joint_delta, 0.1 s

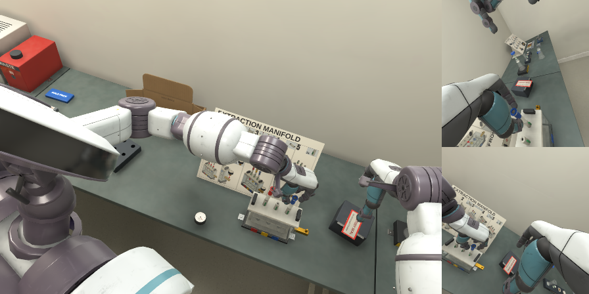R joints 83 78 -45 115 82 -73 18, 636 -404 417, 0 0 -100, 95 31 0, 59, tips 22 3 153, 21 113 155, 9 54 93. L joints 85 12 -74 102 41 -73 43, 650 -256 229, 5 -6 -100, -75 66 -8, 14, tips 22 -34 153, 23 -82 155, 9 -54 93. Torso joints 503. Camera 39 -313 1063, 56 33 -76, 61 -78 11

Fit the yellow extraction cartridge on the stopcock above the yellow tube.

R500500500500500500500499t500500500i500500500m500500500 L486496516500492490488499t500500500i500500500m500500500
